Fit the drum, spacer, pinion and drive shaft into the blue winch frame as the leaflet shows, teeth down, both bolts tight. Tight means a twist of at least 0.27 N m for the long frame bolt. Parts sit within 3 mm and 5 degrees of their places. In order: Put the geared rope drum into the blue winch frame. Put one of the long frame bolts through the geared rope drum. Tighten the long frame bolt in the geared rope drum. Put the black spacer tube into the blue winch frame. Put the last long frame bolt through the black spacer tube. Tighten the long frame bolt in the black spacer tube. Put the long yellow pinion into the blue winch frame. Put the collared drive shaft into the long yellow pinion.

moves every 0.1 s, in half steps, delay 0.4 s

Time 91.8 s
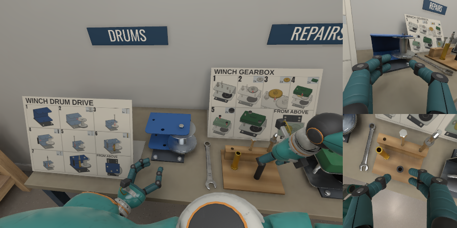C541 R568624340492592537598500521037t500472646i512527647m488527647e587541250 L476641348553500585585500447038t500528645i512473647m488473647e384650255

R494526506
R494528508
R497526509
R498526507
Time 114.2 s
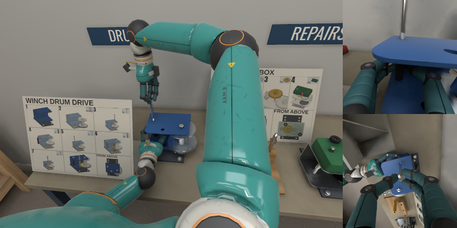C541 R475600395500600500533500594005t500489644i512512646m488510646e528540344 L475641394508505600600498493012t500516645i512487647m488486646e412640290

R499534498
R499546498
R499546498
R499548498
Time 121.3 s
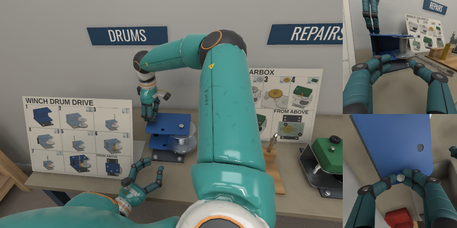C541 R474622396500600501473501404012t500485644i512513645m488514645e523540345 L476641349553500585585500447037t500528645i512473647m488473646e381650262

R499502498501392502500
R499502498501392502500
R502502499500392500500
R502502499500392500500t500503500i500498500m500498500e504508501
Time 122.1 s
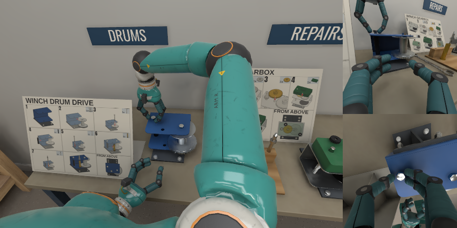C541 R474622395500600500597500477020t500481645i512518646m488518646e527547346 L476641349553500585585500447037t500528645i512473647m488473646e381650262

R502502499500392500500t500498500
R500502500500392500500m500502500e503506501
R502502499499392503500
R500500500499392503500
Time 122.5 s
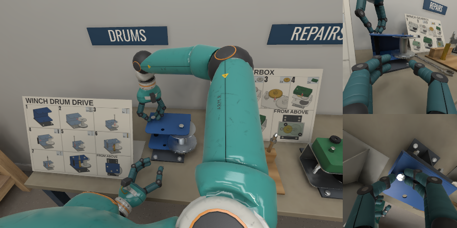C541 R474622395499600500584500554019t500481645i512518646m488517646e529549346 L476641349553500585585500447037t500528645i512473647m488473646e381650262

R501500502500416500500
R501502502500460500500
R500502500500490500500
Rm500499500
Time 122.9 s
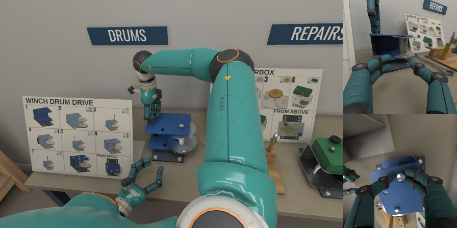C541 R475622395500600500519500598022t500479645i512519647m488519647e530551346 L476641349553500585585500447037t500528645i512473647m488473646e381650262

hold
R499500498500522500500t500504500i500495500m500495500
R499500498500560500500m500495500
R500500500499586498500t500504500i500495500m500495500e493488498
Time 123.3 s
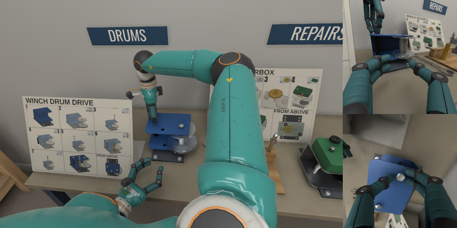C541 R475622395500600500481500598023t500479645i512519647m488520647e530552346 L476641349553500585585500447037t500528645i512473647m488473646e381650262

R500500500499594498500t500504500i500495500m500495500
R498500501500574500500t500504500i500498500m500495500
R499502498500536500500t500504500i500501500m500495500
Rt500499500i500501500m500494500
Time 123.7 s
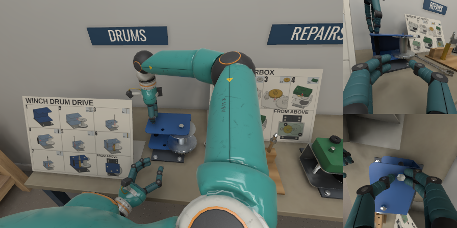C541 R475622395500600501501499600017t500482645i512516647m488516647e531552346 L476641349553500585585500447037t500528645i512473647m488473646e381650262

Rt500503499i500496499m500497499
R500502500500524500500t500507497i500492497m500495497
R498502501500568500500t500510496i500489496m500494496
R497500499500598500500t500510496m500493497e494488500
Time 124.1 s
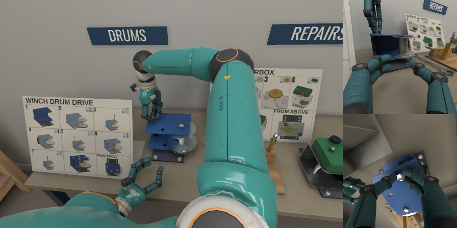C541 R474622395500600501550500587010t500486645i512514647m488512647e529550346 L476641349553500585585500447037t500528645i512473647m488473646e381650262

R499500498500608500500
R500500500500610500500t500508497i500492497m500494498
R500500500499608498500t500509496i500491497
R500500500499610498500e489484497
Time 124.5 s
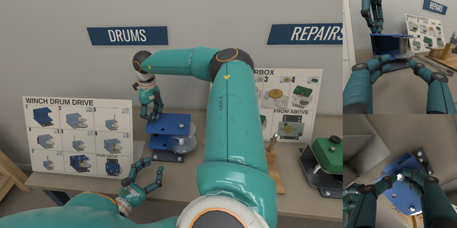C541 R474622395500600501569500572008t500487645i512512646m488510646e529550346 L476641349553500585585500447037t500528645i512473647m488473646e381650262

R500500500500608500500
R500500500500610500500
R500500500500610500500
R500500500499610498500
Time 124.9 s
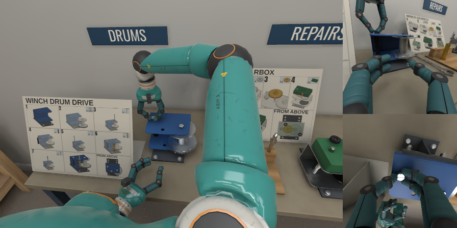C541 R474622395500600501600500499007t500487645i512512646m488509646e528547346 L476641349553500585585500447037t500528645i512473647m488473646e381650262

R500500500499610498500e489482497
R500500500500610500500
R501500497500610500500t500508497i500493498m500496499
R501500497500608500500t500507498i500494498m500497499
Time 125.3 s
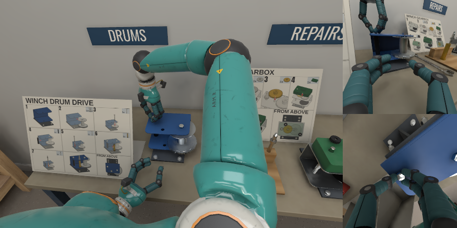C541 R474622396500600501568501426007t500487645i512512646m488509646e526545345 L476641349553500585585500447037t500528645i512473647m488473646e381650262

R502500499499608498500t500509497i500493498e486482496
R502502499499608498500t500510496i500493497m500495498
R501502497500610500500i500492497
R501502497500610500500
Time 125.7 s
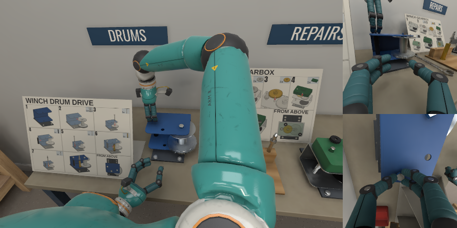C541 R474622396500600501492501400007t500486645i512511646m488509646e524541345 L476641349553500585585500447037t500528645i512473647m488473646e381650262

R501502497498610501500
R501502497499610498500t500510496e479480494
R501502497499610498500
R501502497500586500500
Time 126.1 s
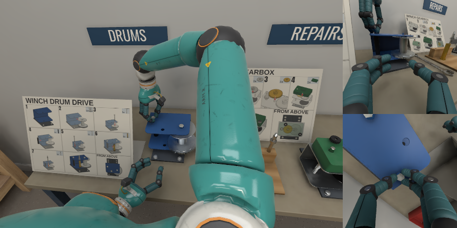C541 R475622396500600501422500438007t500486645i512511646m488509646e522538344 L476641349553500585585500447037t500528645i512473647m488473646e381650262

R501502497500542500500
L500500500
hold
hold
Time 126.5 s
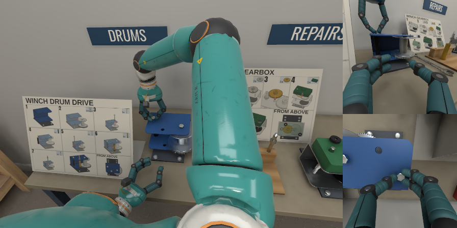C541 R475622396500600501401500515007t500487645i512511646m488510646e518534343 L476641349553500585585500447037t500528645i512473647m488473646e381650262

R500502500t500505498i500496499m500497499
Rt500501500i500499500m500499500
Rt500498500i500502500m500502500
Rt500497500i500503500m500503500
Rt500496500i500504500m500505500
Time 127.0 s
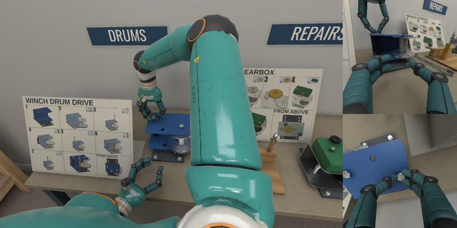C541 R475622396500600501406500533007t500487645i512511646m488510646e517533343 L476641349553500585585500447037t500528645i512473647m488473646e381650262

Rt500494500i500507500m500508500
Rt500493500i500507500m500509500
Rt500493500i500507500m500509500
Rm500507501
Rm500504501
Rt500504499i500497500m500497500
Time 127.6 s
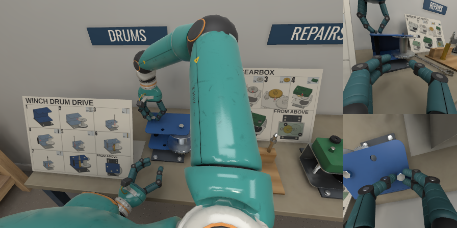C541 R475622396500600500406500533014t500483645i512515646m488514646e517533343 L476641349553500585585500447037t500528645i512473647m488473646e381650262

Rt500509498i500493499m500493499
Rt500512497i500491498m500491498
hold
R500498500500476500500t500496502i500504501m500504501
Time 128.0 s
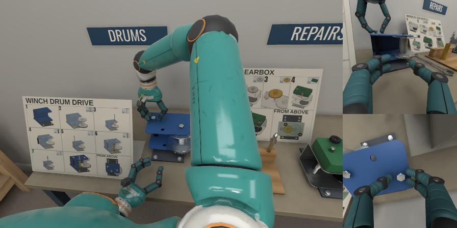C541 R475622396500600500406500533027t500477645i512521646m488521646e517533343 L476641349553500585585500447037t500528645i512473647m488473646e381650262

R498496501500434500500t500493503i500506502m500506502
R498496501500404500500t500492503i500506502m500507502
R499500503499394503500t500497501i500502501m500503501
R499500503499392503500m500501500
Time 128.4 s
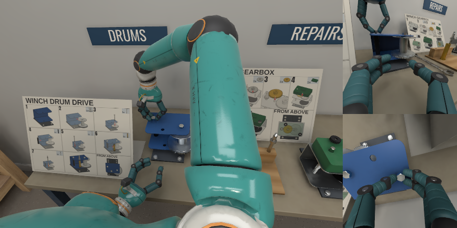C541 R475622396500600500406500533011t500486643i512514645m488513645e517533343 L476641349553500585585500447037t500528645i512473647m488473646e381650262

R501500502500392500500
R497500499500394500500t500501500
R497502499501394502500e509510501
R498500501501394502500
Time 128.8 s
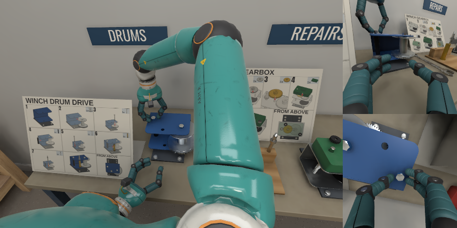C541 R475622396500600500404500471024t500479646i512519647m488520647e520536344 L476641349553500585585500447037t500528645i512473647m488473646e381650262

R500500500500394500500
R499502498500392500500
R497498499501392502500
R497498499501392502500
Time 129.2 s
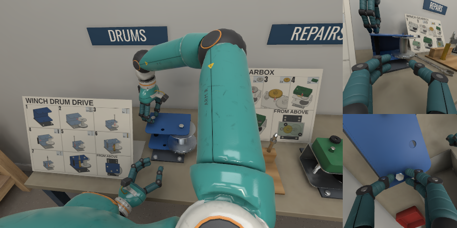C541 R474622396500600500454500411023t500480646i512519647m488519646e523539345 L476641349553500585585500447037t500528645i512473647m488473646e381650262

R499500498500392500500
R499502498500394500500
R499500498500394500500e504508501
R500500500501392502500
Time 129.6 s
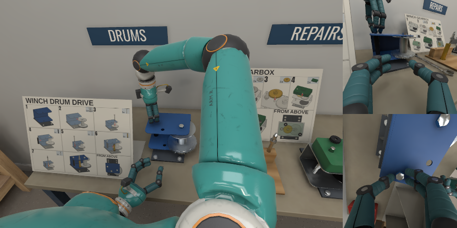C541 R474621396500600500532501405022t500480646i512519647m488519646e525543345 L476641349553500585585500447037t500528645i512473647m488473646e381650262

R499498498501392502500
R501502497500392500500
R502500499500392500500
R502500499500392500500e504508501
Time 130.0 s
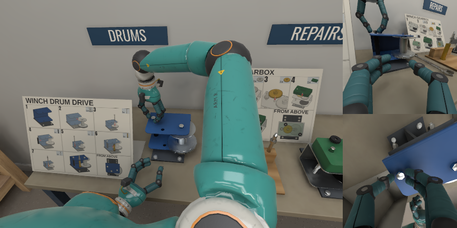C541 R474622395500600500591500458022t500480646i512519647m488519646e527546346 L476641349553500585585500447037t500528645i512473647m488473646e381650262

R502500499498394501500
R500500500499394503500
R502502499501392502500
R502500499500392500500
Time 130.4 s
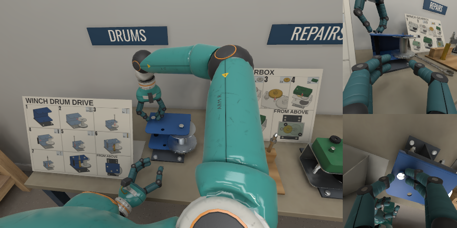C541 R474621395500600501593500537022t500480646i512519647m488519646e529549346 L476641349553500585585500447037t500528645i512473647m488473646e381650261

R500498500500392500500e501504502
R500500500500416500500
R502500499500462500500
hold
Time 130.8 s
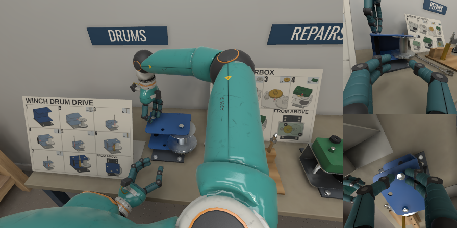C541 R475621395499600500538500592022t500480646i512519647m488519646e530551346 L476641349553500585585500447037t500528645i512473647m488473646e381649261

hold
R498502501500500500500
hold
R500502500500498500500t500506500i500495500m500496500
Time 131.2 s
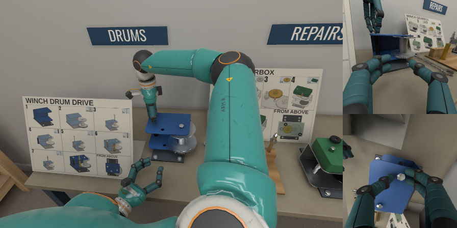C541 R475621395500600500482500598022t500480646i512519647m488519646e530552346 L476641349553500585585500447037t500528645i512473647m488473646e381650262

R500502500500492500500
R500502500500492500500t500506500i500494500m500496500
R500502500t500506500i500494500m500495500
Rt500506500i500494500
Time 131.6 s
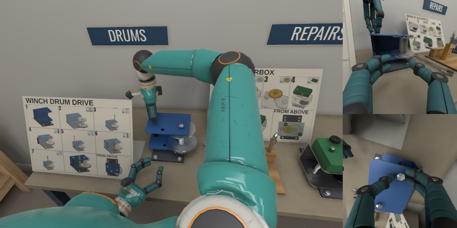C541 R475621395500600500481500598022t500480646i512519647m488519646e530552346 L476641349553500585585500447037t500528645i512473647m488473646e381650262

Rt500500499i500494499m500495500
R500502500500524500500i500493499m500501500
R500502500500566500500i500493499
R499502498500596500500i500493499
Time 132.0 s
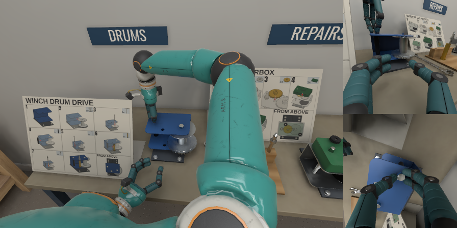C541 R475622395500600500477500597010t500487646i512513647m488515647e530552346 L476641349553500585585500447037t500528645i512473647m488473646e381650262

R501502497499608498500t500505499i500497498m500495499e495486497
R504502499499610498500t500509497i500495497m500491497
R504502499499610498500t500511496i500493496m500488496
R503500497499608498500i500492496
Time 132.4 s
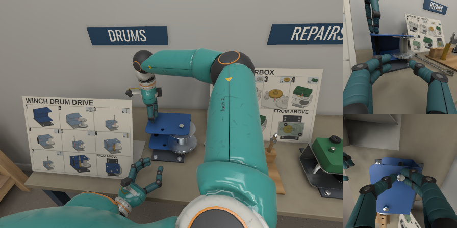C541 R474622395499600500509500600010t500485646i512509647m488515647e530552346 L476641349553500585585500447037t500528645i512473647m488473646e381650262

R503500497499608498500
R503500495499610498500e495484497
R502500493498610501500i500493497
R502500493498608501500
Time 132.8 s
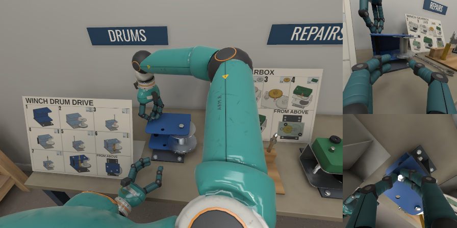C541 R474622396500600501578500562007t500487645i512508646m488514647e529550346 L476641349553500585585500447037t500528645i512473647m488473646e381650262

R502500493497608499500
R499500492499610498500e489482497
R497500492499610498500e489480497
R497500492497608499500e491484497
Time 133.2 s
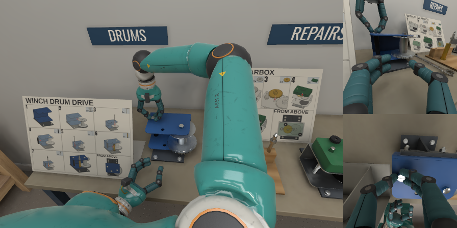C541 R474622396499600501599501486007t500487645i512508646m488514647e528547346 L476641349553500585585500447037t500528645i512473647m488473646e381650262

R496500493498608501500t500511495i500495498e491486499
R496500493500608500500e491482497
R496500493499608498500
R494500496497610499500
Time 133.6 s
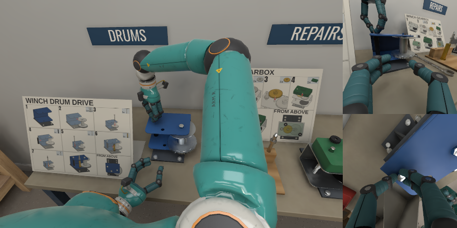C541 R475622397500600501558501418007t500487645i512507646m488513647e526544345 L476641349553500585585500447037t500528645i512473647m488473646e381649262

R495500497498608501500
R495500497500608500500
R495500497500608500500
R496500499500608500500
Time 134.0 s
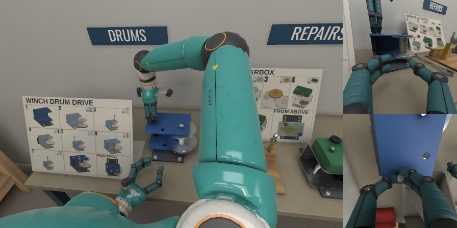C541 R475622396500600501481501402007t500486645i512506646m488513647e524541345 L476641349553500585585500447037t500528645i512473647m488473646e381650262

R496500501500608500500e477478495
R496500501499610498500i500497499
R496500501499608498500
R499500503502584499500
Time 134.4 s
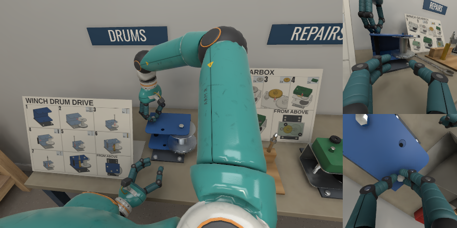C541 R475622395500600500416500446006t500486645i512506646m488513647e523538344 L476641348553500585585500447037t500528645i512473647m488473646e381650261

R499500504502542499500
R501500504500512500500
hold
hold
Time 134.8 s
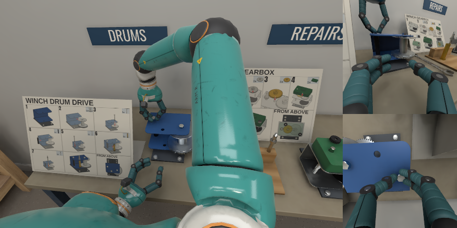C541 R475622395500600500402500521007t500486645i512506646m488513646e518534343 L476641348553500585585500447037t500528645i512473647m488473646e381649261

Rt500506498i500499499m500495498
Rt500501500i500499500m500499500
Rt500498500i500502500m500502500
Rt500497500i500503500m500503500
Rt500496500i500504500m500504500
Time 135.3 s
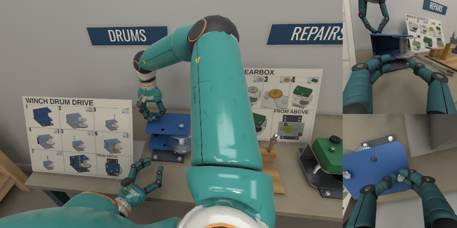C541 R475622395500600500405500532007t500486645i512506646m488513646e518533343 L476641348553500585585500447037t500528645i512473647m488473646e381649261

Rt500494500i500511500m500506500
Rt500493500i500513500m500506500
Rt500494500i500513500m500506500
Rt500499500i500506500m500502500
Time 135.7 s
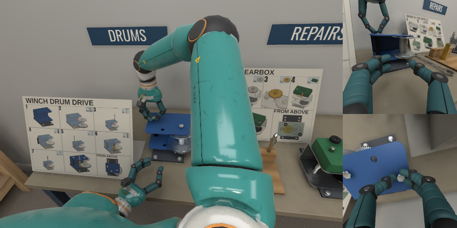C541 R475622395500600500405500532010t500485645i512508646m488515646e517533343 L476641348553500585585500447037t500528645i512473647m488473646e381649261

Rt500502500i500500501m500498500
Rt500504499i500496500
Rt500507498i500493499m500494499
Rt500510497i500490497m500492498
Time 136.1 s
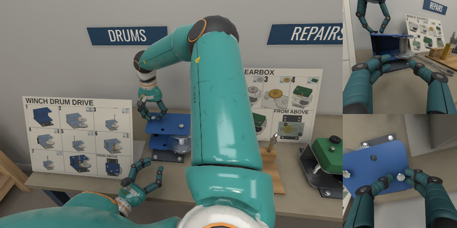C541 R475622396500600500405500532027t500477645i512521646m488521646e517533343 L476641349553500585585500447037t500528645i512473647m488473646e381649261

Rt500499501i500501500m500500501
R498500501500476500500m500503501
R498498501500434500500t500494502
R501496502500404500500t500497501
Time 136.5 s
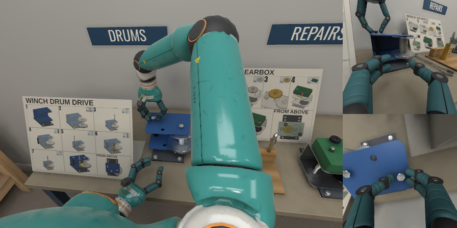C541 R475622395500600500405500532020t500481644i512518646m488519646e517533343 L476641349553500585585500447037t500528645i512473647m488473646e381649261

R499498503501394502500
R498500501501394502500
R498500501500392500500
R498500501500394500500
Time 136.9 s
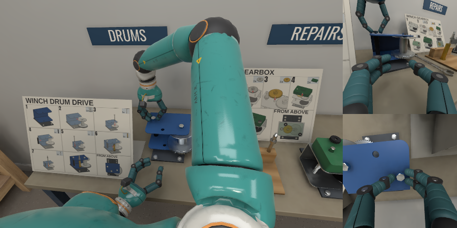C541 R475622395500600500400500509021t500481645i512518646m488518646e518534343 L476641349553500585585500447037t500528645i512473647m488473646e381649261

R498500501501394502500
R497500499501394502500
R497500499500392500500
R497500499500394500500e503510503
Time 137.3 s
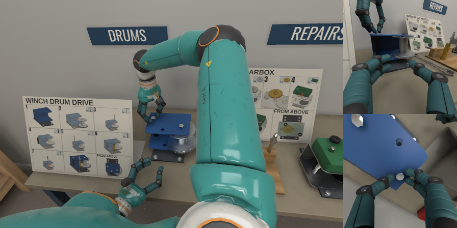C541 R475621396500600500424500435023t500480646i512519646m488519647e522538344 L476641349553500585585500447037t500528645i512473647m488473646e381649261

R497500499500394500500
R499500498500394500500
R499500498501392502500
R499500498499392503500
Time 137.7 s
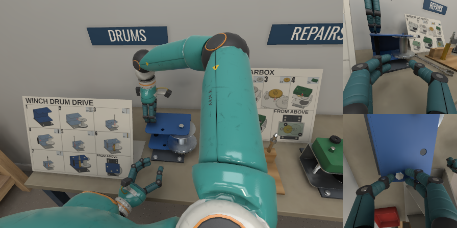C541 R474621396500600500494500400023t500480646i512519646m488519647e525542345 L476641349553500585585500447037t500528645i512473647m488473646e381649261

R501500497500392500500
R500500500500394500500e504506501
R502500499500394500500
R501500497501394502500
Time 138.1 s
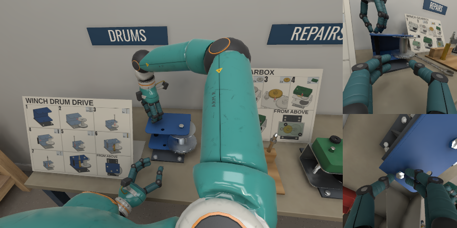C541 R474621395500600501568501427023t500480646i512519646m488519647e526544345 L476641349553500585585500447037t500528645i512473647m488473646e381649261

R502498499501394502500
R502500499500394500500
R500500500500394500500
R500500500500392500500e503506501
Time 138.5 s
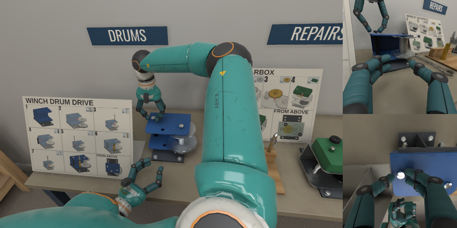C541 R474621395500600500600500499023t500480646i512519646m488519647e528547346 L476641349553500585585500447037t500528645i512473647m488473646e381650262

R502500499500392500500
R502500499498392501500
R503500501499394503500
R501500502501418502500
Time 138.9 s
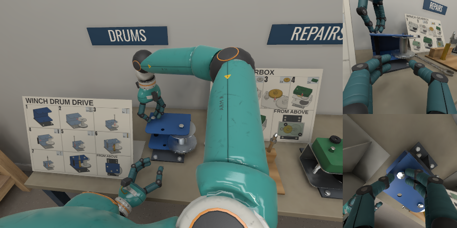C541 R474621395500600501571500571023t500480646i512519646m488519647e530550346 L476641349553500585585500447037t500528645i512473647m488473646e381650262

R500500500500460500500
hold
hold
hold
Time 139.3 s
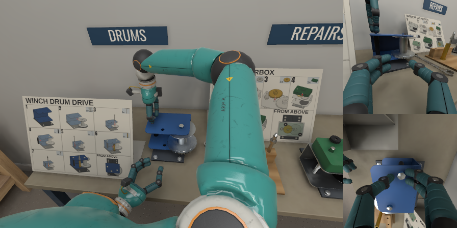C541 R475621395500600500498500600023t500480646i512519646m488519647e531552346 L476641349553500585585500447037t500528645i512473647m488473646e381650262

R500502500500538500500t500506500i500496500m500495500
R500502500500574500500e495488497
R497502499500586500500t500506500i500496500m500495500
R497500499502580499500t500506500i500496500m500495500
